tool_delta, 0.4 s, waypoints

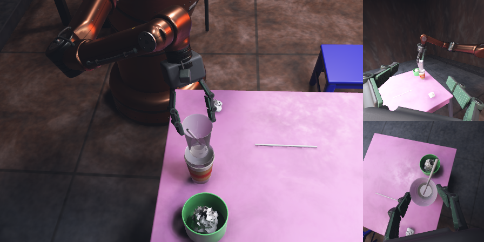R -23 778 655, 16 93 -33, -91 0 -42, 81. L 200 644 1177, -47 7 -88, -80 39 46, 138. Camera 1543, -6 76 64, 100 8 0

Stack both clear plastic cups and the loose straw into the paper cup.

R484499538500500500498 L500500500
